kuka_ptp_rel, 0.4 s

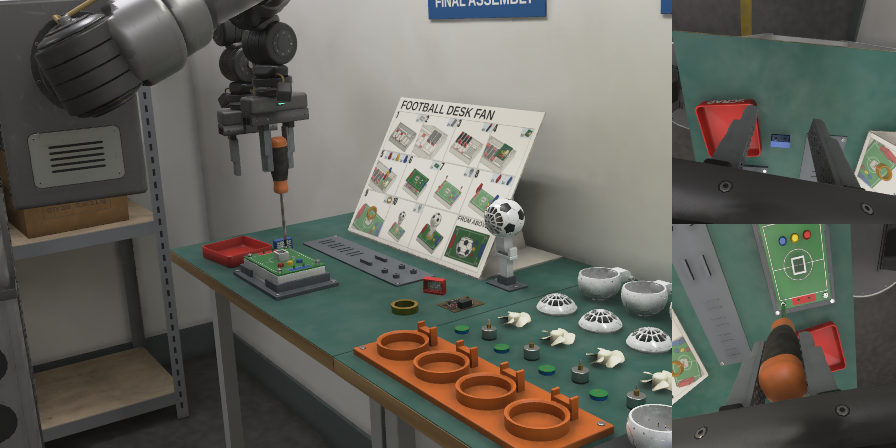R joints 112 -13 -102 97 -70 20 102, 402 88 197, 0 0 -100, -99 -15 1, 29. L joints 114 47 -119 131 -71 5 80, 411 310 152, 0 0 -100, 100 0 0, 48. Torso joints 726. Base. Camera -32 -1339 469, 34 91 -25, 93 -37 -6

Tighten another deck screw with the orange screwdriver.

R: PTP_REL {A1 -0.24, A2 0.17, A3 0.84, A4 -0.25, A5 -0.92, A6 -0.07, A7 42.64}
R: GRIP(21.1)
